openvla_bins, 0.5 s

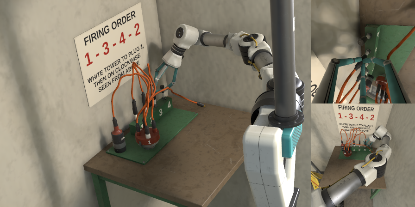R 1 -55 2149, -44 81 40, 44 58 -68, 7, tips 0 -11 198, 3 2 196, -13 7 200. Base. Camera 1125, -13 -87 -48

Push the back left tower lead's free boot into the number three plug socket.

128 127 128 128 128 128 20 128 117 131 135 131 129 115 142 134 128 128 128
